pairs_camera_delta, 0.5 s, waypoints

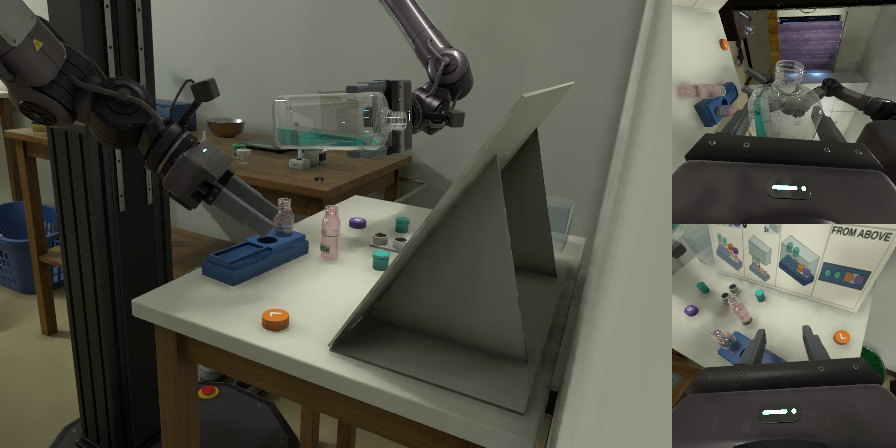R -89 -8 661, 79 58 20, 1 31 -95, 52. L 31 -149 770, -61 24 -75, -5 -96 -26, 82. Base. Camera 289, 5 -95 -31

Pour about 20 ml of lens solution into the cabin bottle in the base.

R: position x=+6 y=-13 z=+14 | L: position x=+0 y=+0 z=+0 rotation rx=+0.0 ry=-0.1 rz=+0.3 grip=-10 | base forward=+0 left=+0 turn_left=+0.0
